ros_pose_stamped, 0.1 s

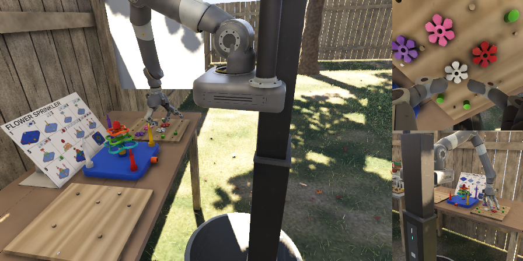R 498 -205 48, -1 0 -100, -50 -87 0, 32, tips 0 -29 158, 30 125 157, 0 27 160, -30 124 157. Base. Camera -104 833 559, 32 -84 -43, -94 -33 -5
pose: {position: {x: 0.4981, y: -0.2055, z: 0.0475}, orientation: {x: 0.966, y: -0.259, z: -0.004, w: 0.000}}
gripper: {position: 0.0321}
thumb: {thumb_x: 0.0000, thumb_y: -0.0288, thumb_z: 0.1583}
index: {index_x: 0.0303, index_y: 0.1245, index_z: 0.1567}
middle: {middle_x: 0.0000, middle_y: 0.0266, middle_z: 0.1600}
ring: {ring_x: -0.0303, ring_y: 0.1240, ring_z: 0.1572}
base: {forward: 0.0000, left: 0.0000, turn_left: 0.000}

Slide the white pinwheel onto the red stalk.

pose: {position: {x: 0.4982, y: -0.2055, z: 0.0445}, orientation: {x: 0.966, y: -0.259, z: -0.003, w: 0.001}}
gripper: {position: 0.0322}
thumb: {thumb_x: 0.0000, thumb_y: -0.0286, thumb_z: 0.1582}
index: {index_x: 0.0303, index_y: 0.1244, index_z: 0.1566}
middle: {middle_x: 0.0000, middle_y: 0.0269, middle_z: 0.1601}
ring: {ring_x: -0.0303, ring_y: 0.1245, ring_z: 0.1574}
base: {forward: -0.0001, left: 0.0000, turn_left: 0.000}
